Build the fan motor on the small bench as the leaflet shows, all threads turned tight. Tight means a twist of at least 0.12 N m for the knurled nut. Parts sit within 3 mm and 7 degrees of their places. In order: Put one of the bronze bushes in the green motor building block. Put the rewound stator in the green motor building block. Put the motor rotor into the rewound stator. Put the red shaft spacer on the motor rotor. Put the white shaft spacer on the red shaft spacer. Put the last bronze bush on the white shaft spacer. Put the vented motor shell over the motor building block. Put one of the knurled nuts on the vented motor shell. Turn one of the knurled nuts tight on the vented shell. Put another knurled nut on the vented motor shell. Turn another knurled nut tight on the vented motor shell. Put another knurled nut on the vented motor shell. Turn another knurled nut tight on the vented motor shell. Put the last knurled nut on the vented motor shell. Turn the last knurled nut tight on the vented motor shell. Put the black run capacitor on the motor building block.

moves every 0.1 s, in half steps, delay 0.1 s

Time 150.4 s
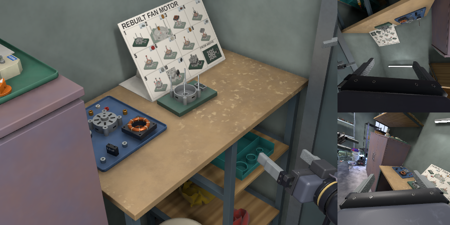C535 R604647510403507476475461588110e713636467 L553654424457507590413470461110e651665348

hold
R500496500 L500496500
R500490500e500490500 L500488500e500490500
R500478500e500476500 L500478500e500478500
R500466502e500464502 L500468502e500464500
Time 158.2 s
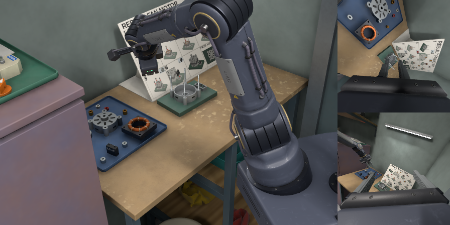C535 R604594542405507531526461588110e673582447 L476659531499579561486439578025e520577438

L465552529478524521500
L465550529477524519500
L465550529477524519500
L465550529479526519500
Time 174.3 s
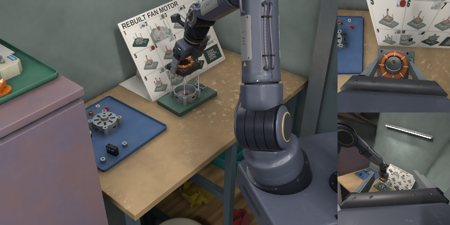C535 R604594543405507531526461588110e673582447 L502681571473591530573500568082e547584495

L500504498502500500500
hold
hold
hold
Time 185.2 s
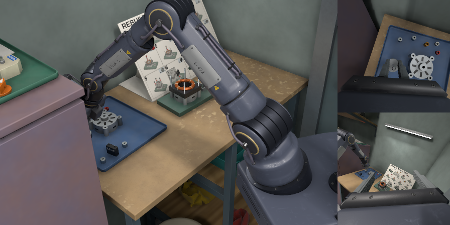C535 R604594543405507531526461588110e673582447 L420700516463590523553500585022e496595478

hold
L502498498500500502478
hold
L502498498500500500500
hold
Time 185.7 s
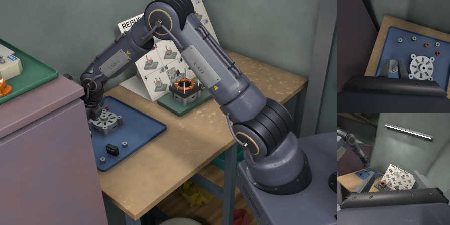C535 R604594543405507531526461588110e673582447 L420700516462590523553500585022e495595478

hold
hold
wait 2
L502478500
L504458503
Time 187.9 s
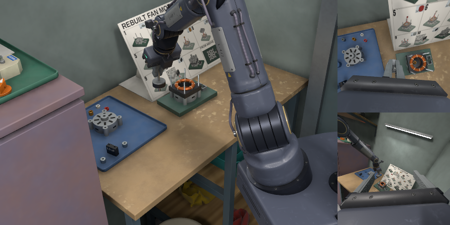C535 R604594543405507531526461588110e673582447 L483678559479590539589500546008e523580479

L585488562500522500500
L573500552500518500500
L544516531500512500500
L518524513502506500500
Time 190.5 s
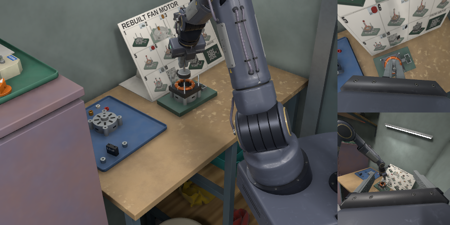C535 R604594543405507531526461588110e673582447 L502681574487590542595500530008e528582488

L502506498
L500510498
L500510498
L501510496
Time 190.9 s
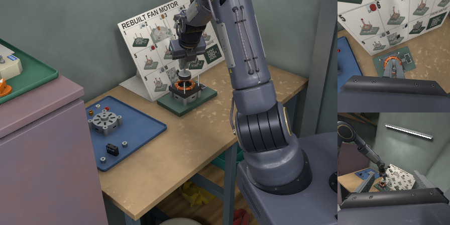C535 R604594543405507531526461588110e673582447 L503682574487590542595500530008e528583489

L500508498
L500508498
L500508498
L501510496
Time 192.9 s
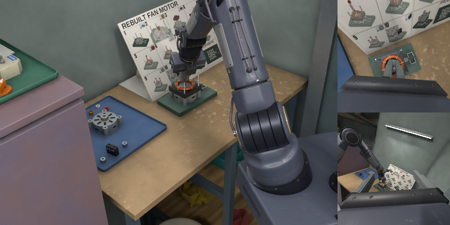C535 R604594543405507531526461588110e673582447 L503695574487590542595500530008e527587495

hold
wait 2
L500504498500500500510
L501502496500500500508
hold
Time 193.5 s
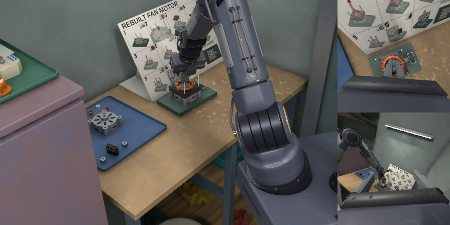C535 R604594543405507531526461588110e673582447 L503695574486590542595500530008e527587495

hold
L498498498
L498478498500498500500
L498456498500496500514
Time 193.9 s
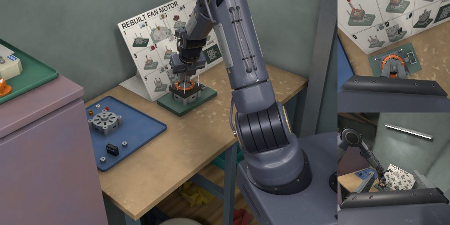C535 R604594543405507531526461588110e673582447 L502695573486590542595500530016e527587495

L490426496500490500500
L477410494500484500500
L453422490500482500500
L429452486500482500500
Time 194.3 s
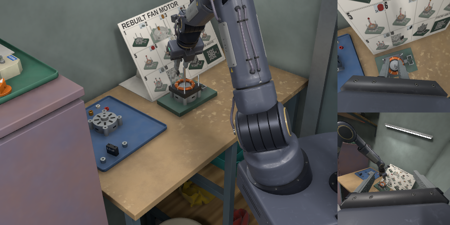C535 R604594543405507531526461588110e673582447 L499680573483590541593500538029e529583489

L410496483500482500500
L398528479500480500500
L396550477500480500500
L398552479500480500500
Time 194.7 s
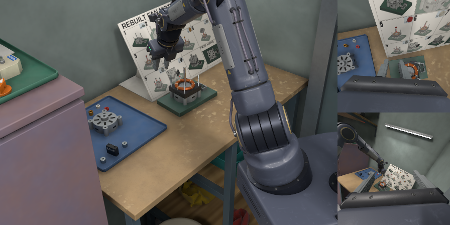C535 R604594543405507531526461588110e673582447 L480680569478590538587500550030e524584489

L398552477500480500500
L401552476500480500500
L399550473500480500500
L397548473500478500500
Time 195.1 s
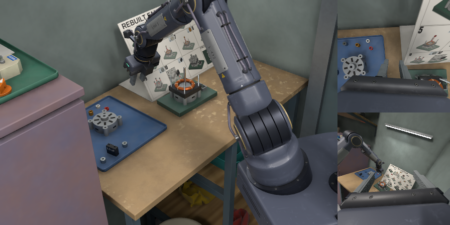C535 R604594543405507531526461588110e673582447 L459692565473590534579500562030e515591495

L401544474502480500500
L405542472500482502500
L427530478500486502500
L452520486500490500500
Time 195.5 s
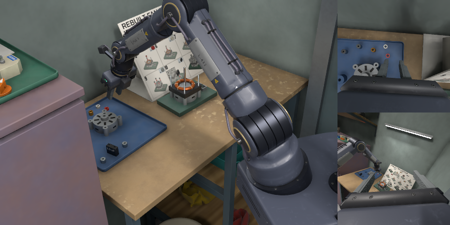C535 R604594543405507531526461588110e673582447 L439701560469590530570500572030e505601499

L477508492502494500500
hold
L500496498
hold
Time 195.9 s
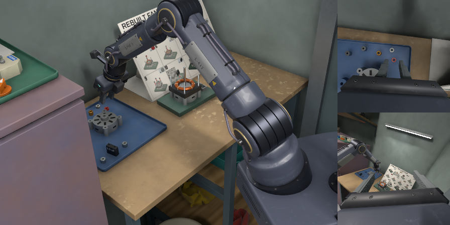C535 R604594543405507531526461588110e673582447 L434703559468590529567500574030e501604500

hold
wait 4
L495510505
L490524511
L488538512
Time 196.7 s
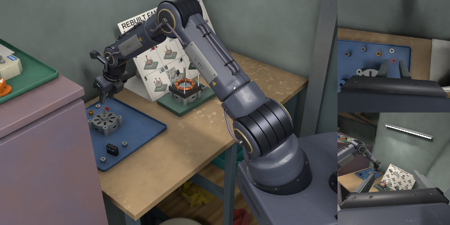C535 R604594543405507531526461588110e673582447 L434704560468590529567500574030e501605500

L490544511
L495536505
L500526502
L502510498
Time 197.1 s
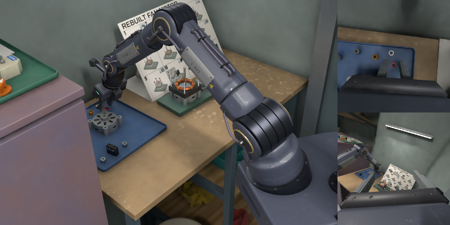C535 R604594543405507531526461588110e673582447 L432713562468590529567500574030e498612503

hold
hold
L500498498500500500479
hold
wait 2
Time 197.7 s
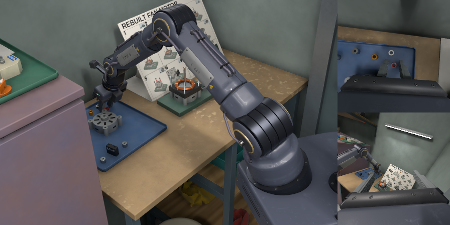C535 R604594543405507531526461588110e673582447 L432714562468590529567500574030e497613504

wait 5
L502498498
L504498499
hold
hold
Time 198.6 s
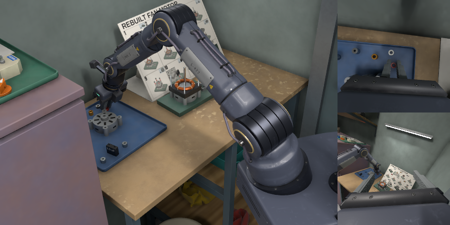C535 R604594543405507531526461588110e673582447 L432714562468590529567500574015e497612504

hold
L504480501500502502500
L514460502500506502500
L544444505500512500500
L574440508500518500500
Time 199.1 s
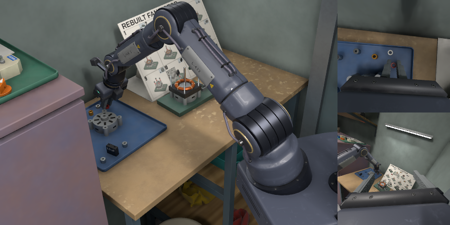C535 R604594543405507531526461588110e673582447 L433710562467590529568501573015e499610503

L593442513500520500500
L603446515500520500500
L605448515500522500500
L605446515500522500500
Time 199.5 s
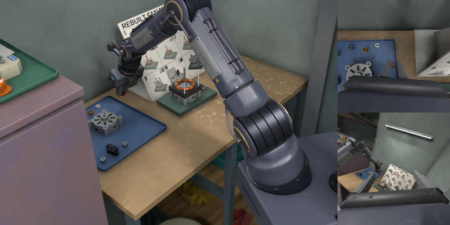C535 R604594543405507531526461588110e673582447 L450699564472590534577501564015e508598498

L603444513500522498500
L601444512500520498500
L601442514500522500500
L599444514500522500500
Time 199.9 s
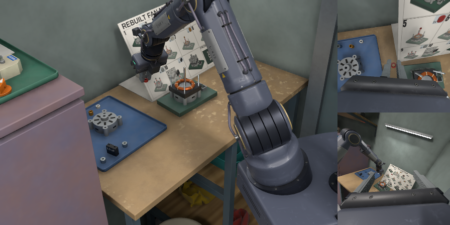C535 R604594543405507531526461588110e673582447 L472688568477590538586500551015e517588491

L601444514500522500500
L601448512500520500500
L591462511500518500500e535480481
L576478508500516500500
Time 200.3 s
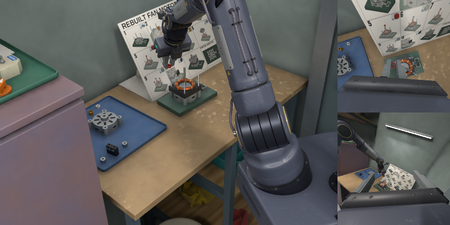C535 R604594543405507531526461588110e673582447 L492676571483590541593501537015e525582485

L550502506
L522520502500504500500
L502520498500502498500
hold
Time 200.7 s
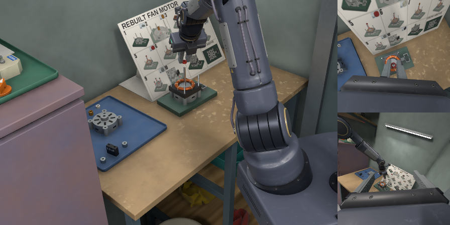C535 R604594543405507531526461588110e673582447 L503676572486590542595501530015e529580484

L498498498500500500500
hold
L502498498
hold
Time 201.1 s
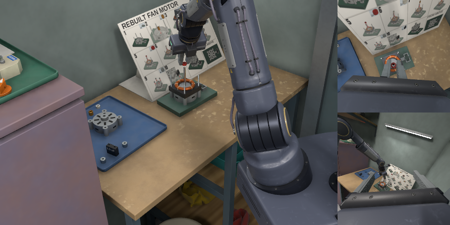C535 R604594543405507531526461588110e673582447 L503677572486590542595501530015e529581485

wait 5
L498498498
L498498500
L498502500
L500508498
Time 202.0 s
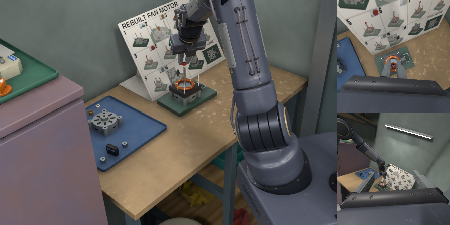C535 R604594543405507531526461588110e673582447 L503677573486590542595501530015e529581485

L500510498
L500510498
L500510498
L500510498
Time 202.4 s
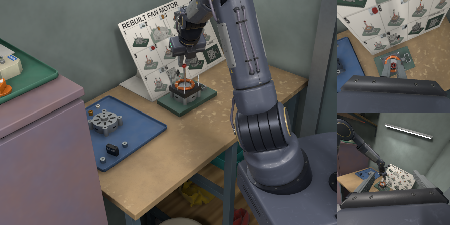C535 R604594543405507531526461588110e673582447 L503679573486590542595501530015e528581486

L500510498
L500510498
L500510498
L501510496
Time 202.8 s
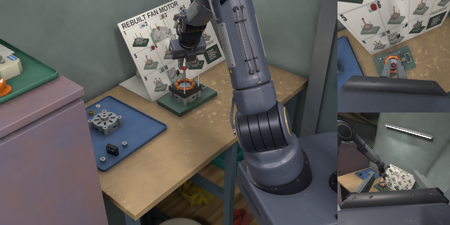C535 R604594543405507531526461588110e673582447 L503682573486590542595501530015e528582488

L501510496
L500510498
L500510498
L500510498
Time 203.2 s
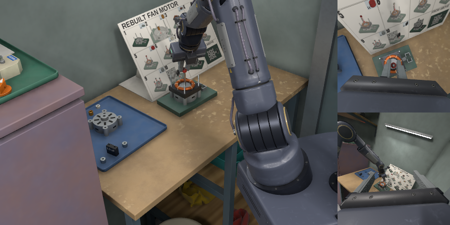C535 R604594543405507531526461588110e673582447 L503684573486590542595501530015e528583489

L500510498
L500510498
L500510498
L500510498
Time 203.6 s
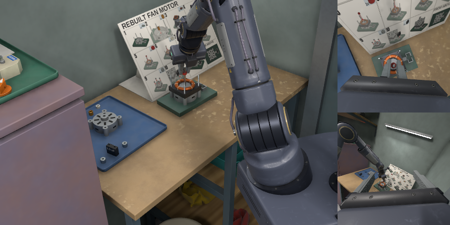C535 R604594543405507531526461588110e673582447 L503687573486590542595501530015e528584490

L500510498
L501510496
L501510496
L500510498
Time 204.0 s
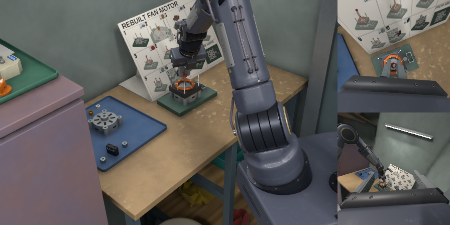C535 R604594543405507531526461588110e673582447 L503689572486590542595501530015e528584491

L500510498
L500510498
L500510498
L500508498
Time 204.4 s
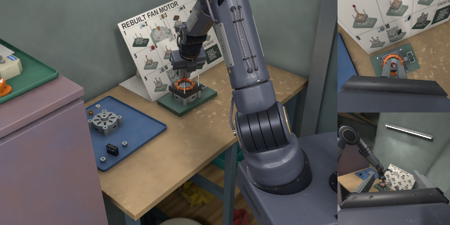C535 R604594543405507531526461588110e673582447 L503691573486590542595501530015e527585493

L500508498
L500510498
L500510498
L500510498
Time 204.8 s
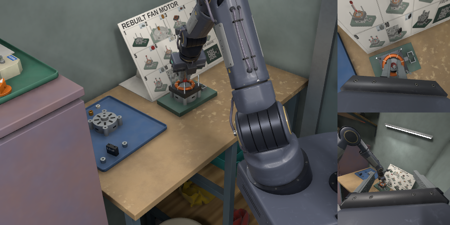C535 R604594543405507531526461588110e673582447 L503694573486590542595501530015e527586494

L498510498
L498510498
L500510498
L501510496
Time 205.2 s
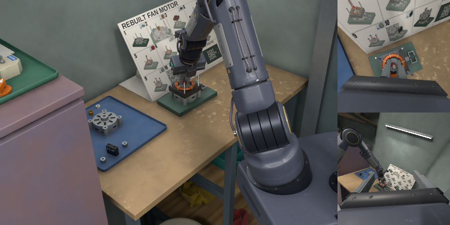C535 R604594543405507531526461588110e673582447 L503696573486590542595501530015e527587496

L501510496
L500508498
L500506498
hold
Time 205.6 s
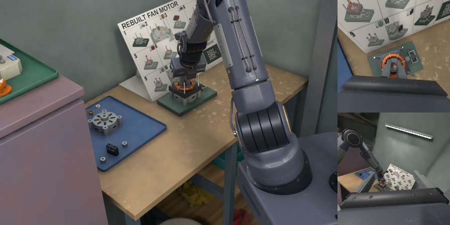C535 R604594543405507531526461588110e673582447 L503698573486590542595500530015e526588497

hold
L500500498
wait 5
L500500498500500500510
L500500498500500500507
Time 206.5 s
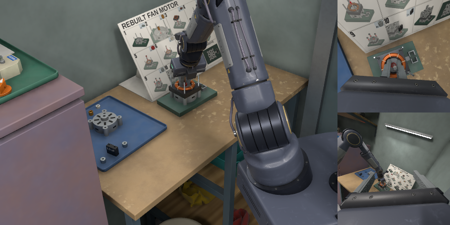C535 R604594543405507531526461588110e673582447 L503698573486590542595501530015e526588497

hold
hold
L500490498
L498470498
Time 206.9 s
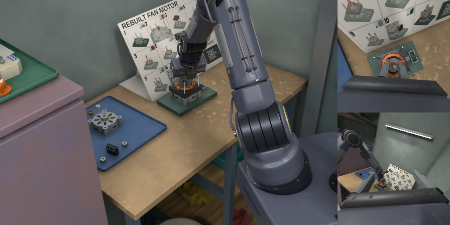C535 R604594543405507531526461588110e673582447 L503698573486590542595501530022e526588497

L498444498500498500508
L496422497500494500500
L482410497500490500500
L459418493500486500500
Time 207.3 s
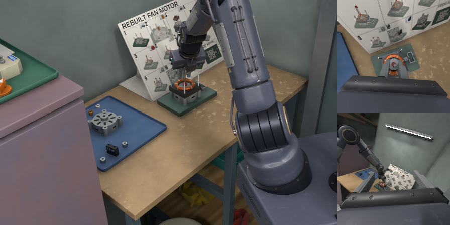C535 R604594543405507531526461588110e673582447 L502688572486590542595500531022e528584491

L432438493500484500500
L409476489500482500500
L395510487500482500500
L391532486500480500500
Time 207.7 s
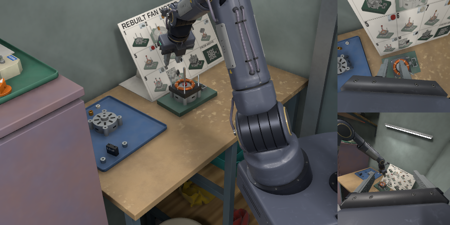C535 R604594543405507531526461588110e673582447 L490676571481590540591500542030e526582486

L392544489500480500500
L397550487500480500500
L399550488502482500500
L399548486502482500500
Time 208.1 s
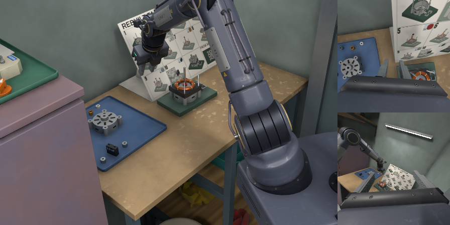C535 R604594543405507531526461588110e673582447 L468684569477590536584500554030e517589493

L395548483500480500500
L397546485500480500500
L397542483500480502500
L400538482502482502500
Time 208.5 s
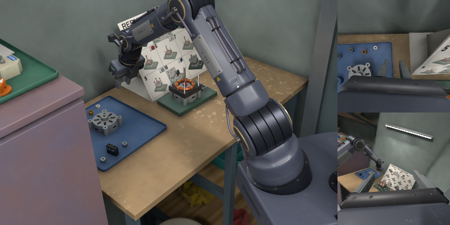C535 R604594543405507531526461588110e673582447 L446695567472590533576500565030e507599498

L412532482502484500500
L434522485500488500500
L461512492500492500500
L485504495
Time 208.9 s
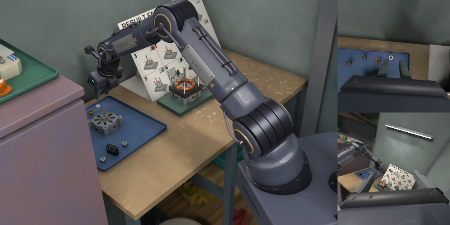C535 R604594543405507531526461588110e673582447 L428702563469590530568500573030e498609501

hold
hold
hold
hold
hold
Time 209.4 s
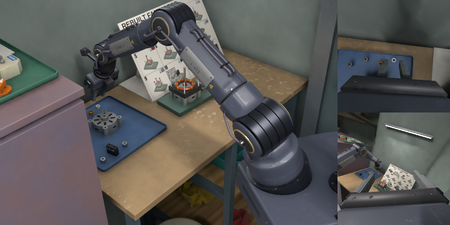C535 R604594543405507531526461588110e673582447 L426702563468590529567500574030e497611502

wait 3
L495510505
L490524511502500502500
L488542512
L490544511
L495540505
